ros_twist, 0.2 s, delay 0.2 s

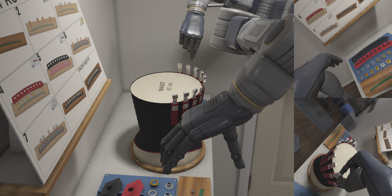R 464 -251 309, 18 -3 -98, 2 100 -3, 0, tips 15 37 124, 16 54 125, 6 45 63, -10 43 56, -22 42 51. L 430 392 363, 0 0 -100, -100 0 0, 96, tips 15 12 123, 21 -106 124, 4 -106 125, -13 -107 122, -28 -104 102. Base. Camera 445 861 728, 14 -87 -46, -99 -14 -5

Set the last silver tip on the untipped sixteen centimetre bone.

right_twist: {linear: {x: -0.055, y: 0.206, z: 0.036}, angular: {x: 0.00, y: -0.01, z: 1.10}}
right_gripper: {position: 0.000}
right_thumb: {thumb_x: 0.000, thumb_y: 0.000, thumb_z: 0.000}
right_index: {index_x: 0.000, index_y: 0.000, index_z: 0.000}
right_middle: {middle_x: 0.000, middle_y: 0.000, middle_z: 0.000}
right_ring: {ring_x: 0.000, ring_y: 0.000, ring_z: 0.000}
right_little: {little_x: 0.000, little_y: 0.000, little_z: 0.000}
left_twist: {linear: {x: 0.000, y: 0.000, z: 0.000}, angular: {x: 0.00, y: 0.00, z: 0.00}}
left_gripper: {position: 0.096}
left_thumb: {thumb_x: 0.000, thumb_y: 0.000, thumb_z: 0.000}
left_index: {index_x: 0.000, index_y: 0.000, index_z: 0.000}
left_middle: {middle_x: 0.000, middle_y: 0.000, middle_z: 0.000}
left_ring: {ring_x: 0.000, ring_y: 0.000, ring_z: 0.000}
left_little: {little_x: 0.000, little_y: 0.000, little_z: 0.000}
cmd_vel: {linear: {x: 0.000, y: 0.000}, angular: {z: 0.00}}
